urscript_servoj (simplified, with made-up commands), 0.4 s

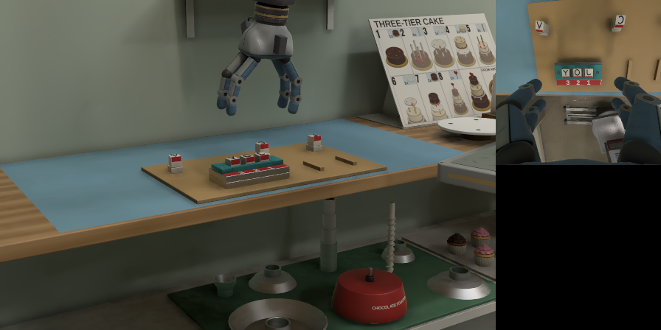R joints -13 30 116 0 25 118, 778 120 153, 16 4 -99, -26 -96 -8, 110, tips 18 -63 147, 18 63 147, -18 63 146, -18 -63 147. Torso joints 460. Base. Camera -111 1034 379, 68 -68 -26, -71 -71 -1
servoj([-0.2253, 0.5213, 2.0184, 0.0059, 0.4332, 2.0639])
rq_move(32)
set_thumb([0.018, -0.063, 0.147])
set_index([0.018, 0.063, 0.147])
set_middle([-0.018, 0.063, 0.146])
set_ring([-0.018, -0.063, 0.147])
set_torso([0.460])
set_base([0.000, 0.000, 0.0000])

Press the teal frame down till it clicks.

servoj([-0.2280, 0.4695, 2.0503, -0.0077, 0.4218, 2.0780])
set_middle([-0.018, 0.062, 0.147])
